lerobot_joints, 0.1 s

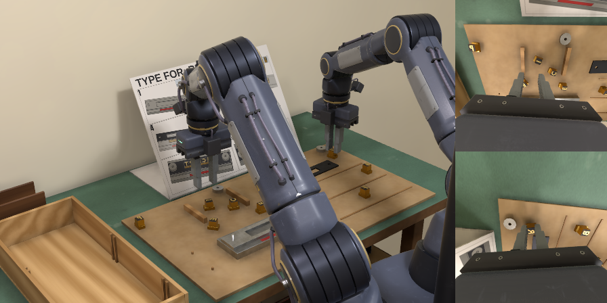R joints 2 50 -22 63 -2 64 64, 591 -353 39, 0 1 -100, -98 -19 0, 15. L joints -21 48 -6 72 -16 67 20, 560 73 98, 0 0 -100, -8 -100 0, 28. Torso joints 500. Base. Camera -537 820 803, 73 -53 -43, -60 -80 -2
{"right_j1.pos": 1.8, "right_j2.pos": 49.8, "right_j3.pos": -22.1, "right_j4.pos": 63.3, "right_j5.pos": -2.5, "right_j6.pos": 63.6, "right_j7.pos": 64.2, "right_grip.pos": 14, "left_j1.pos": -21.3, "left_j2.pos": 48.3, "left_j3.pos": -5.7, "left_j4.pos": 71.5, "left_j5.pos": -16.3, "left_j6.pos": 67.2, "left_j7.pos": 20.0, "left_grip.pos": 26, "t1.pos": 500.2, "forward.pos": 0.0, "left.pos": 0.0, "turn_left.pos": 0.0}

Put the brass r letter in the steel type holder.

{"right_j1.pos": 0.6, "right_j2.pos": 47.7, "right_j3.pos": -22.4, "right_j4.pos": 63.2, "right_j5.pos": -2.9, "right_j6.pos": 65.5, "right_j7.pos": 64.1, "right_grip.pos": 7, "left_j1.pos": -21.3, "left_j2.pos": 48.3, "left_j3.pos": -5.7, "left_j4.pos": 71.6, "left_j5.pos": -16.3, "left_j6.pos": 67.1, "left_j7.pos": 20.0, "left_grip.pos": 26, "t1.pos": 500.3, "forward.pos": -0.1, "left.pos": 0.1, "turn_left.pos": 0.0}
